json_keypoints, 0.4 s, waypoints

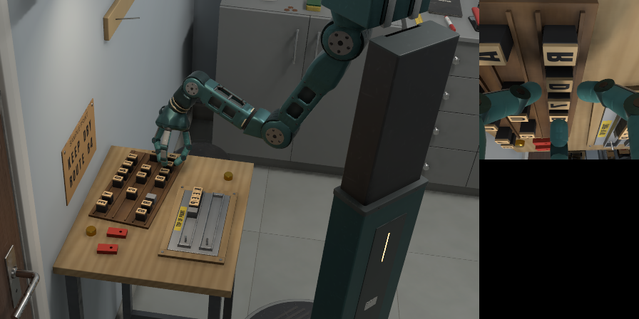R 424 285 56, -28 34 -90, -95 -20 22, 39, tips 0 -28 152, 25 14 153, -24 14 152. Base. Camera -946 1174 1239, 62 -53 -58, -61 -79 7
{"arm": {"points": [458.0, 244.2, 163.5, 452.4, 290.5, 49.0, 395.8, 278.5, 62.3], "thumb": [0.0, -28.0, 152.3], "index": [24.6, 14.2, 152.6], "middle": [-23.9, 13.8, 152.1]}, "base": [0.0, 0.0, 0.000]}

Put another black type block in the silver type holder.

{"arm": {"points": [457.7, 244.3, 152.7, 447.2, 289.6, 39.4, 400.7, 279.8, 50.3], "thumb": [0.0, -22.1, 152.3], "index": [18.5, 10.6, 152.6], "middle": [-19.9, 11.8, 152.1]}}
